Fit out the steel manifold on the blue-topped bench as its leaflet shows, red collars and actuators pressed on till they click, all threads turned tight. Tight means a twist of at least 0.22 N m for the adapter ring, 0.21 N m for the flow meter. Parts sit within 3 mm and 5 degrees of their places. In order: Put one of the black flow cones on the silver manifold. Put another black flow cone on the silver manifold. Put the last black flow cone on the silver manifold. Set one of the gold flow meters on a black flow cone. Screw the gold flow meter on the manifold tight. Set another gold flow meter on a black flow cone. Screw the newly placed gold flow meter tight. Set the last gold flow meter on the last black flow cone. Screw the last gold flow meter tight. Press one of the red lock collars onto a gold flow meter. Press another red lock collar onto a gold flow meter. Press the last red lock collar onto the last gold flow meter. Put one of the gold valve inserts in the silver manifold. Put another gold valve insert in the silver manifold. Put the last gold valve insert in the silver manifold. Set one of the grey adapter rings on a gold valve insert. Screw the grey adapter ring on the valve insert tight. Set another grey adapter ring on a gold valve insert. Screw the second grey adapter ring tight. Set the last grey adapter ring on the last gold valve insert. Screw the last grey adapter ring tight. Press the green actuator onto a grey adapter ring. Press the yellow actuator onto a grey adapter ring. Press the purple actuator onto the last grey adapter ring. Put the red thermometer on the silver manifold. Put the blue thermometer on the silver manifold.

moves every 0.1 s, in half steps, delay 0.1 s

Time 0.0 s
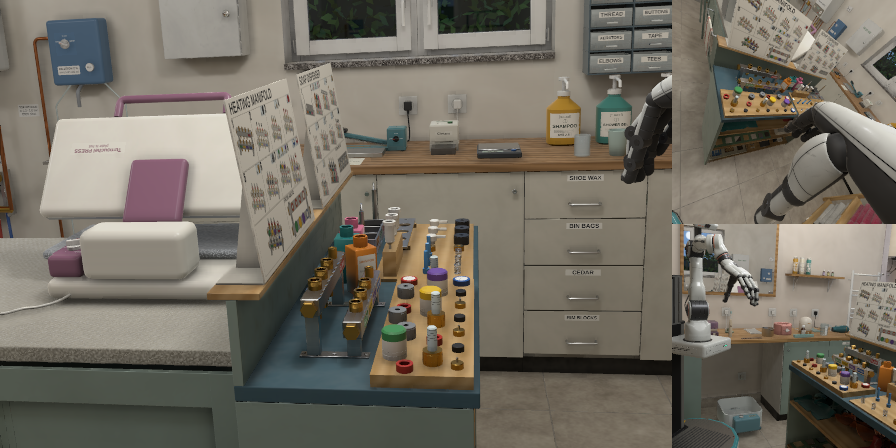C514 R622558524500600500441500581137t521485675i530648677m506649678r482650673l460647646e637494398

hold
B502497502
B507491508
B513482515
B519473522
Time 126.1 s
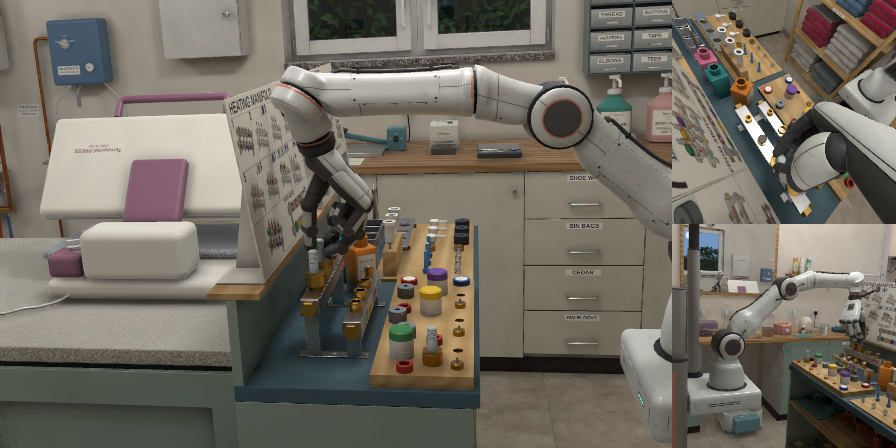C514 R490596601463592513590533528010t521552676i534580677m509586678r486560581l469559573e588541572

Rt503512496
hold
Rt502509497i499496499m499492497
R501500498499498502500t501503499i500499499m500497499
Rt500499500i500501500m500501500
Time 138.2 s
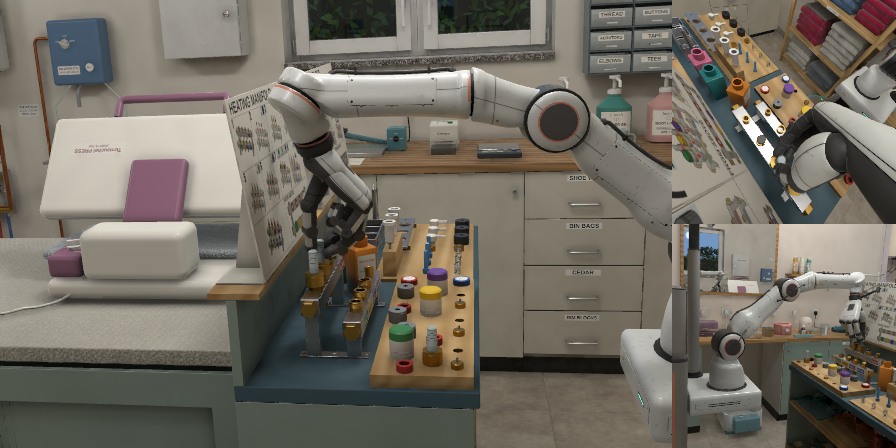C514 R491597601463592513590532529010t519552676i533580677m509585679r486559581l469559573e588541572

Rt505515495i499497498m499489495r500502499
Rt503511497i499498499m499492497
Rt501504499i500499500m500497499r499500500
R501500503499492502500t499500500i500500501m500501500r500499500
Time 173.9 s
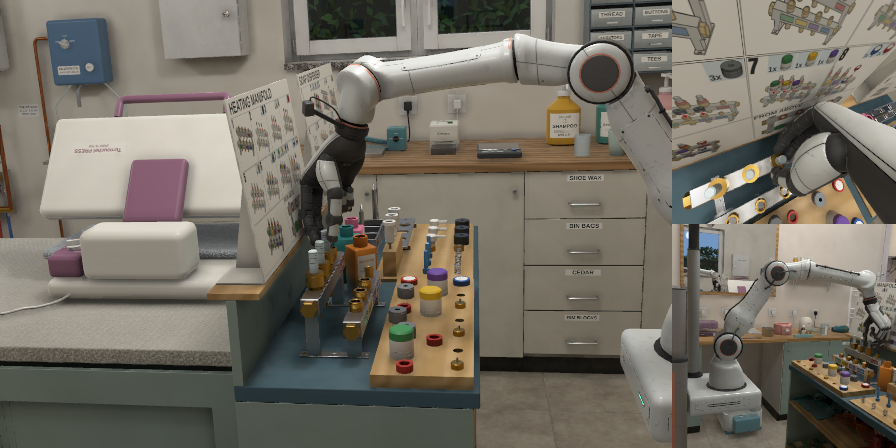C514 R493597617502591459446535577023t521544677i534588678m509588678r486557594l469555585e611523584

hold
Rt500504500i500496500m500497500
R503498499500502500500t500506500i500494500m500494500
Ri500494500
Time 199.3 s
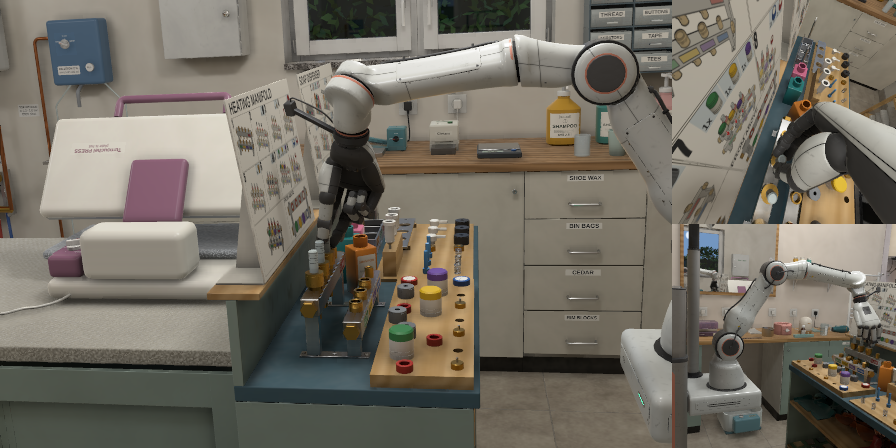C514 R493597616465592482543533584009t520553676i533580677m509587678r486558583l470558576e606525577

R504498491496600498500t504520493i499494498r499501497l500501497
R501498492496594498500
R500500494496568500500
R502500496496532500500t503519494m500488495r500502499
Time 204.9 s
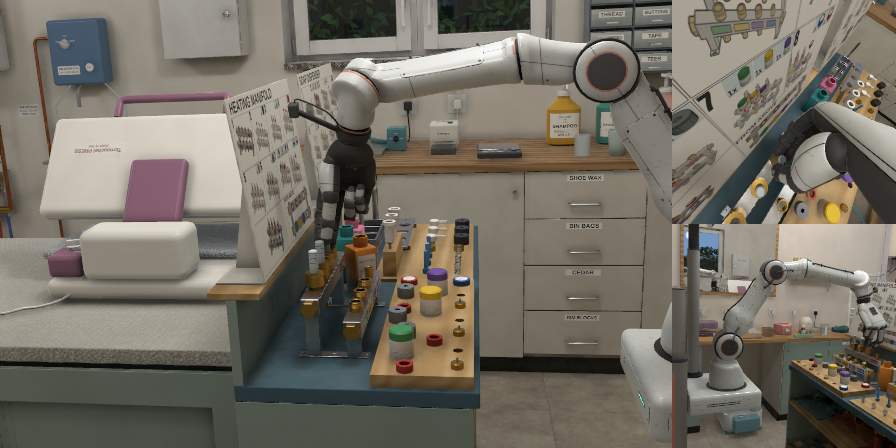C514 R493597616487592463482535592013t521550676i533582677m509587678r486561580l468559572e612522581

R497498501498436504500i499498499
R497498501499442502500
R497498501501464503500r499500500l501500500
Rt500501500
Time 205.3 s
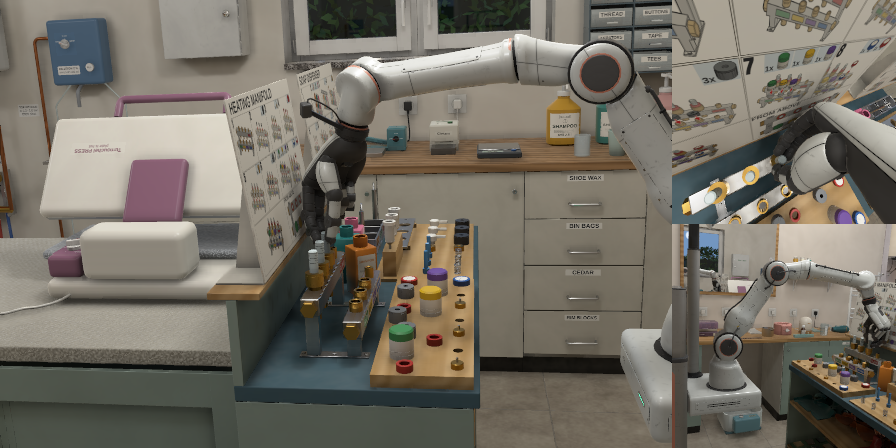C514 R493597616502592460448535578013t521550676i532582676m509586678r486561580l468559572e611524584

R503496499498498504500
hold
Ri500498499
Rt501503500i501503501m500497499r500496514l502496512
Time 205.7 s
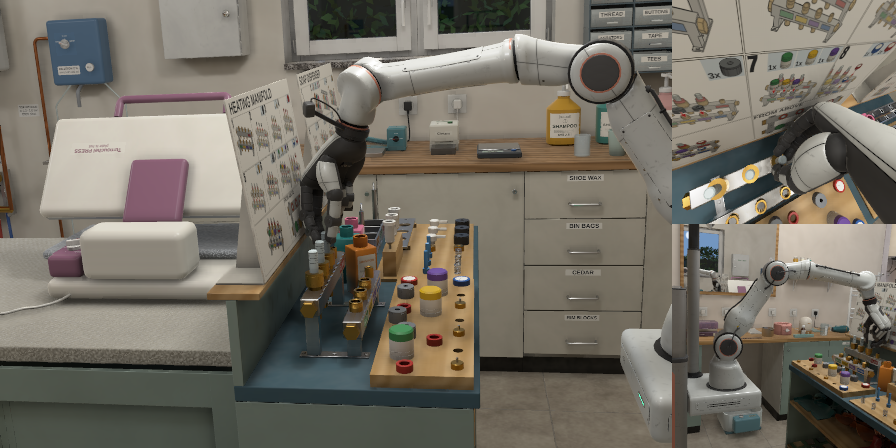C514 R493597616501591459447535577013t521550676i532581676m509587678r486561580l468559572e612523584

Rt502511497i500499500m500493497r500497511l502497509
R504498500500506500500t502519494i499495499m500489495r500499504l502499504
R504498500500528500500t502515495i499496499m499490496l501501496
R507498499500550500500t502516495i500496499m499489495r500500496
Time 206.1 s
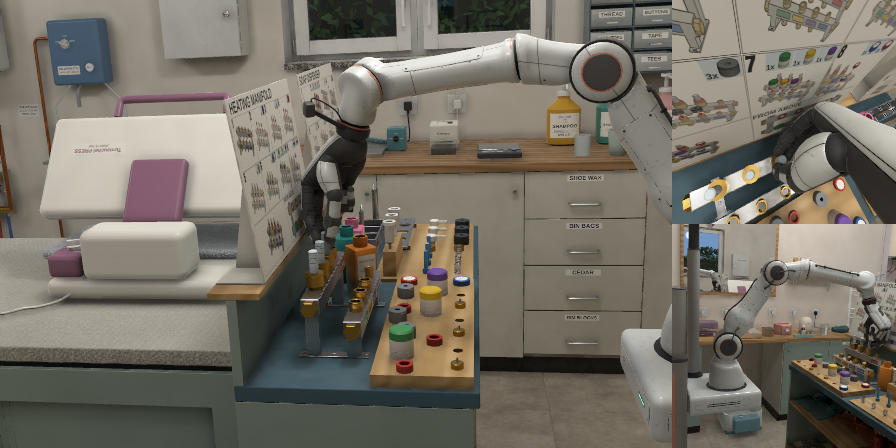C514 R493597616497591459454535582011t521552676i532581676m509587678r486558588l470556579e613522583

R509498499500560500500t503518493i500496498m499487494r500501496l501501497
R510498498501564498500t503521493i499495498m499486494r500501496l501501497
R508498497499570497500t503523491i499494498m499484493r500501496l500501497
R508498497499574497500t504525490i498493497m499483492r500501496l500501497
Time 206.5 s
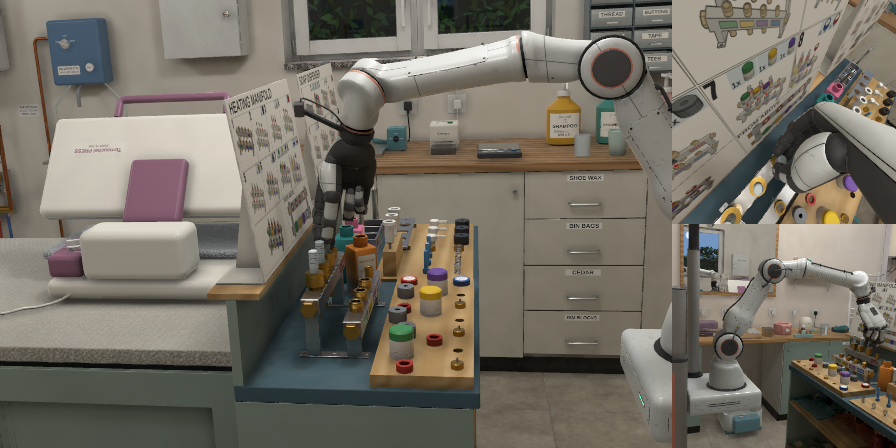C514 R493597616477591467498534594010t521553675i533581676m509587679r486559583l470558575e613521579

R507500494497580497500
R507500494497588497500r500502498l500501498
R505500493497596497500t504524491i499494498r499502498l500501499
R503498493496602498500
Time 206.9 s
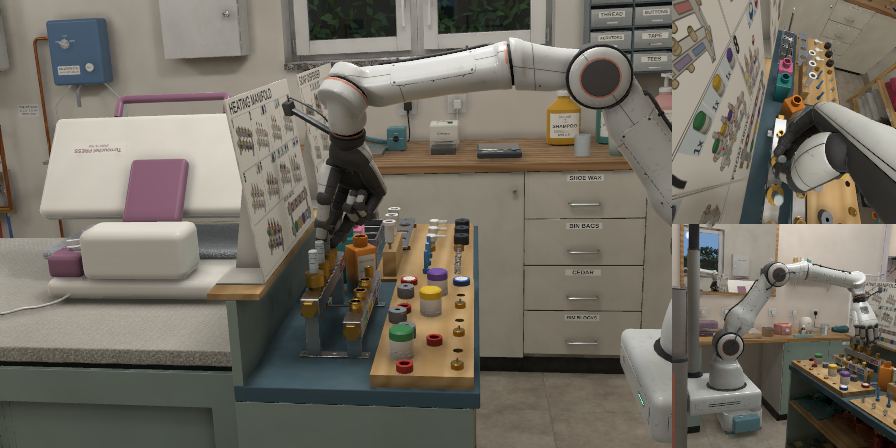C514 R493597616462592489558533575010t521553675i532580676m509587678r486561580l469559572e604527577

R503498493496598500500
R500500494496586500500
R502500496496550500500
R503500499496518500500
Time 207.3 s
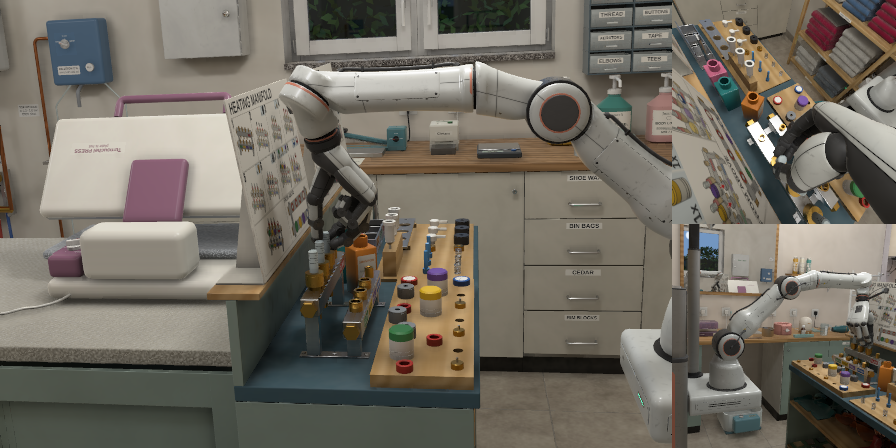C514 R493597616462592512590533530010t521553675i532580676m509587678r485561580l469559572e592537578

hold
hold
Rt503518494i499496499m499488495
R502498501497490501500t501506498i500499499m500496498
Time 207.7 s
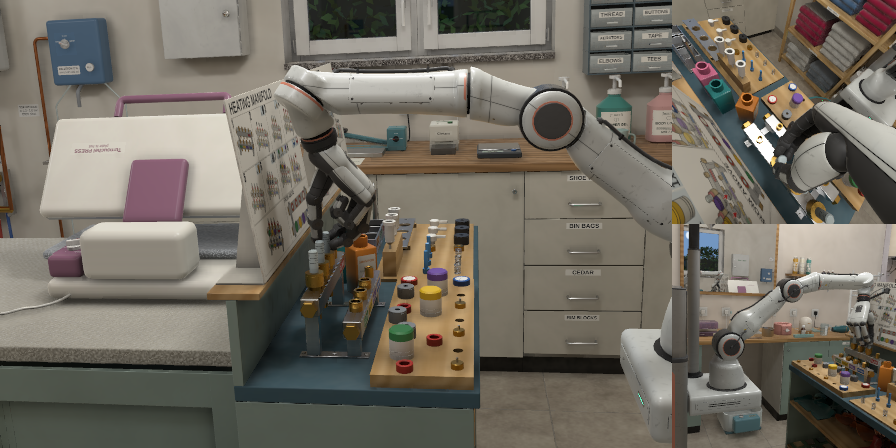C514 R493597616463592513591533527010t521553676i532580676m509587678r485561580l469559572e589540578

R503498503497456501500t500499500i500501500m500501500
R506498507497422501500
R505498509499402502500
R501498507499396502500m500499500
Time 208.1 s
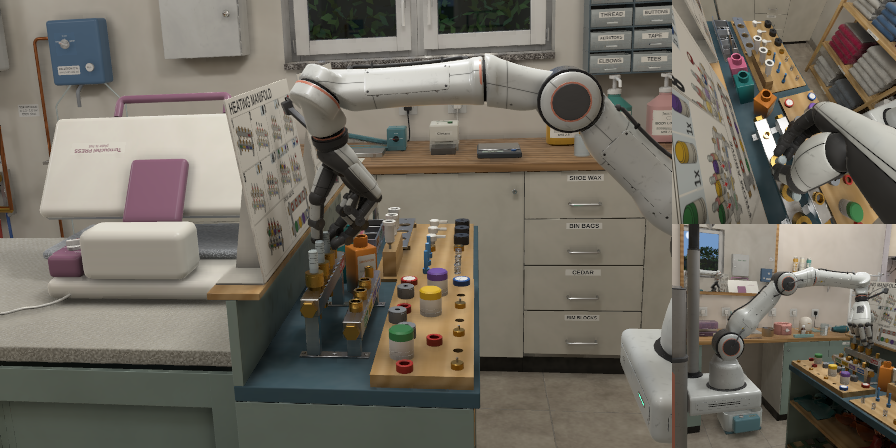C514 R493597616462592492567533566013t521550676i533581676m509587678r485561580l469559572e600530578

R501496507499398502500i500499500
R499496508499404502500t499502499
R498496506501414503500
R498496504500422504500t500503499i500498499r501500500l499500500
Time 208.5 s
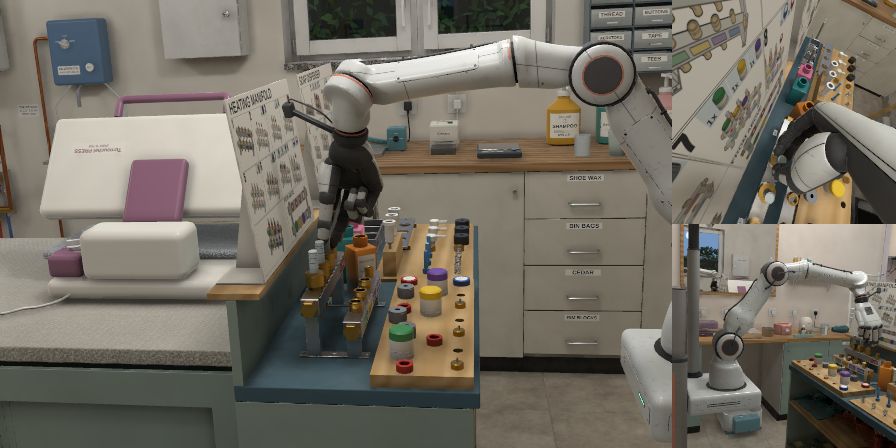C514 R493598616477592468507534594013t521550676i533582676m509587678r485561580l469559572e611523579

R498496504498428504500
R497496503499432502500i499497499
R495498502501436503500t500503500
R496498500500442504500t499503500i499496499r499500500l501500500
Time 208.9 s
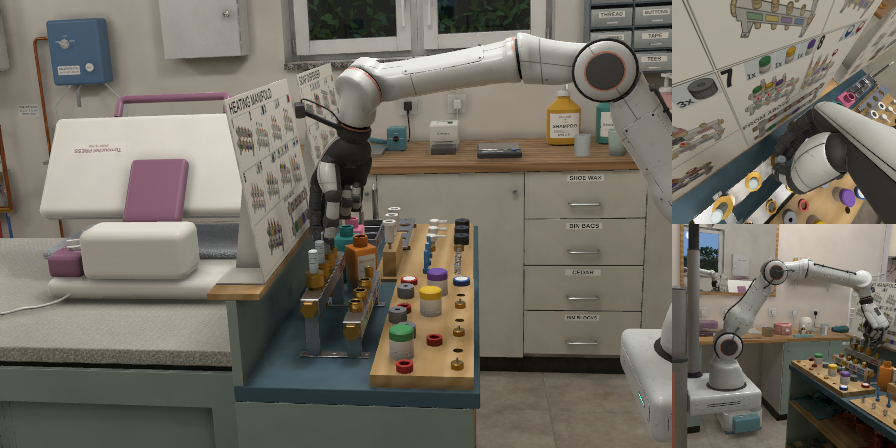C514 R493597616496592460460535585013t521551676i533582676m509587678r486561580l468559572e612523583

R498498499498464504500
hold
Rt499503499
R503496499501500503500t500504499i499497499m500498500
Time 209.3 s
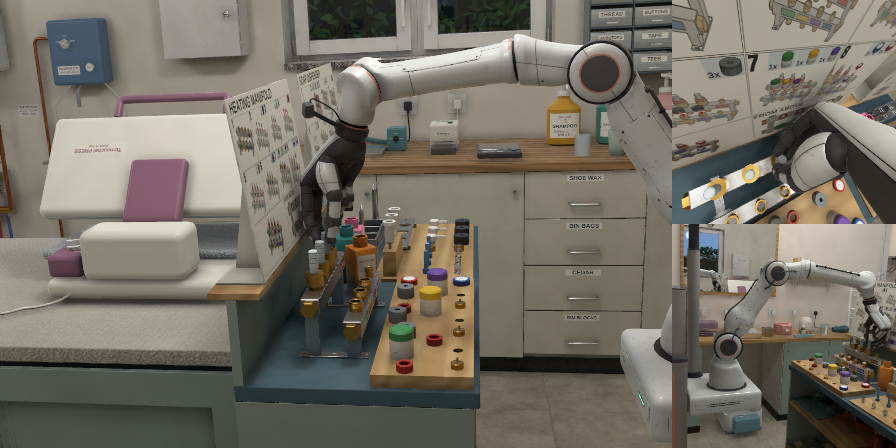C514 R493597616501591459447535577012t521551676i533581676m509587678r486561580l468559572e612523584

hold
Ri499496499
R502498501t501504499i501502501m499496498r500496514l502496512
Rt502510497i501500500m499493497r500497511l502497510
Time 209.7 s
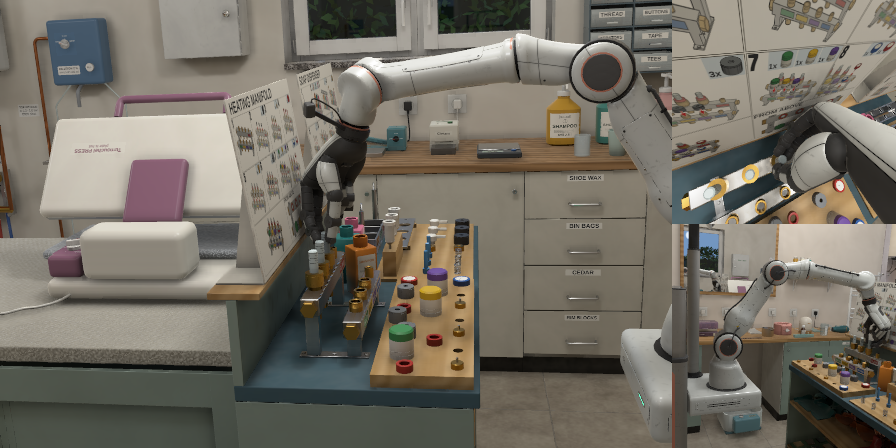C514 R493597616501592460447534577012t521551676i532582677m509587679r486559582l469558574e612523584

R503498499500506500500t502517495i500497499m499490496r500499504l501499504
R504498500500526500500t502519493i499495498m499489495l501501496
R507498499498548499500t502517495i499496499l501501497
R507498499498562499500r500501496l501501497
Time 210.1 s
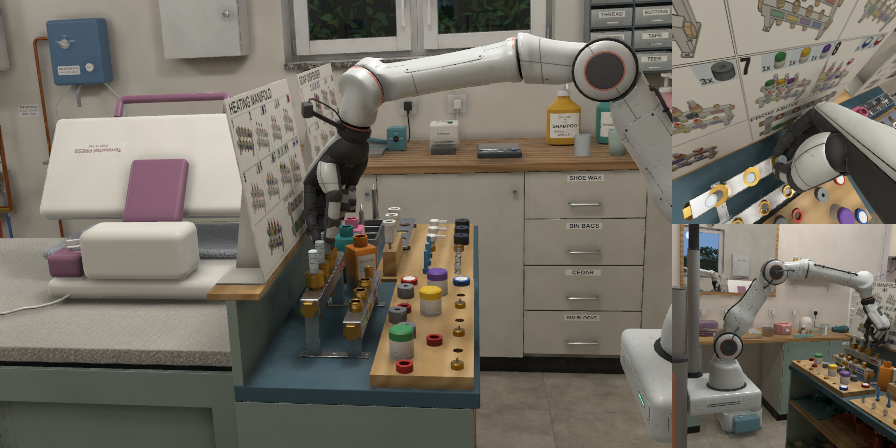C514 R493597616495592460458534584010t520553676i533581676m509587678r486558587l470557578e613522583

R507498499498566499500t503517494r500501496l500501497
R508498497499570497500t503519493i499496499m500487495r500501496l500501497
R508500497499574497500t503521492i499495498r500501496l500501497
R507500494499580497500t503522492i499494498m500486494
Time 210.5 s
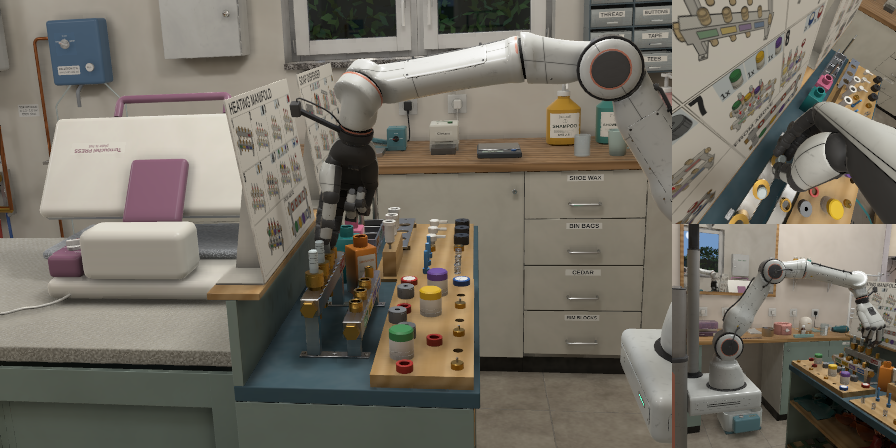C514 R493597616473591470512534593010t521553676i533581677m509587678r486559582l469558574e612522579

R505500493499590497500r499501497l500501498
R505500493497598497500t503521492r499502498
R503500493496600498500
R500500494496598498500t503520493i499496498m499487495
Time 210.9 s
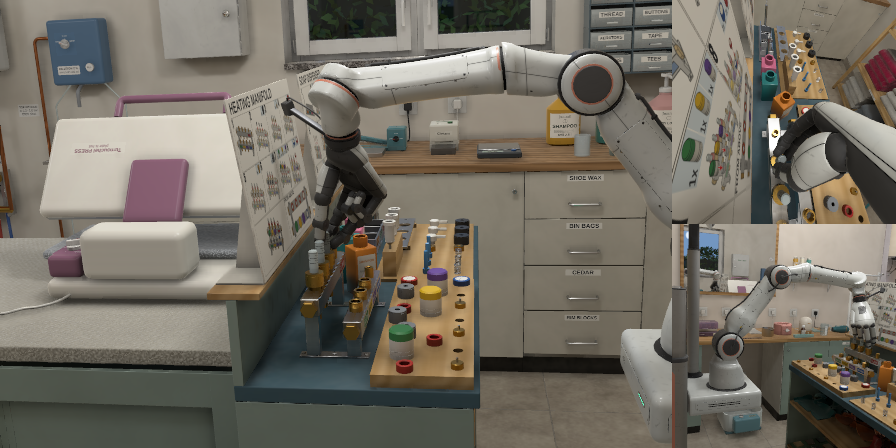C514 R493597616460592497571533562010t520553676i533580676m509587678r485561579l469559572e600530577

R500500494496586498500
R502500496496552500500
hold
R502500501
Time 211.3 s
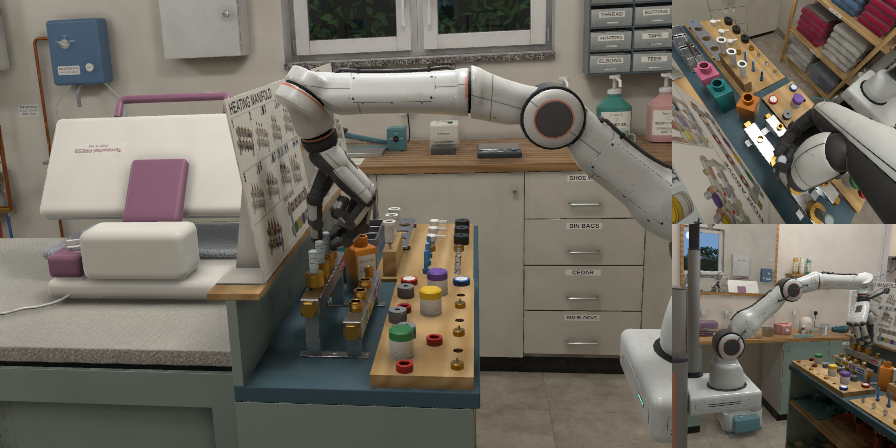C514 R493597616463592513590533527010t520553676i533580676m509586679r485561579l469559572e589540578

hold
Rt502516495i500497499m500490496
Rt501505499i500499500m500497499
R502500501499492502500t500499500i500501500m500501500
R503498503499460502500t500499500i500502500
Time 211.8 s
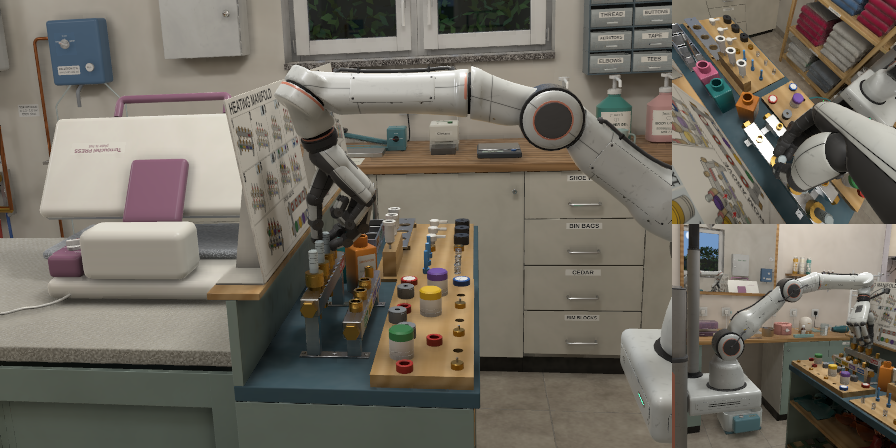C514 R493597616463592512590533528011t520552676i533581676m509586679r485561579l469559572e590540578

R503498508499424502500m500502500
R505496509499402502500
R503496508499396502500i500499500
R501496507499400502500i500498500m500499500
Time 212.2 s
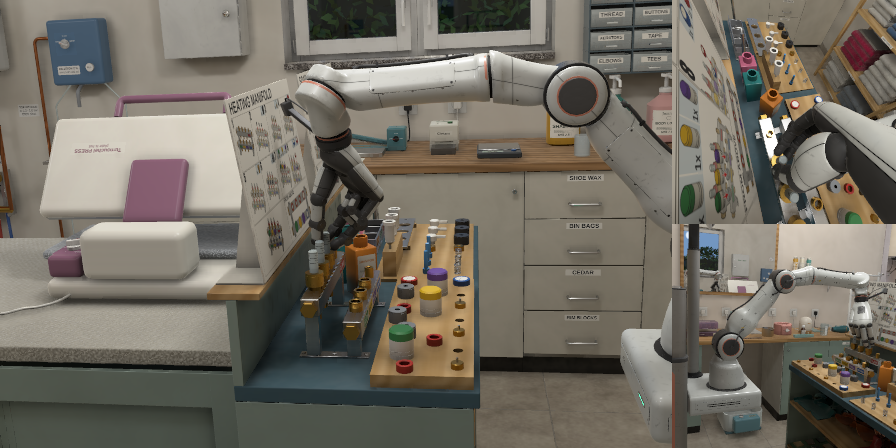C514 R493598616462592488560534573014t520550676i533582676m509588679r485561579l469559572e605527578

R500496506502406501500i499497500
R500494506501414503500
R498494504501422503500t500501499i499497499r501500500l499500500
R498496504501430503500
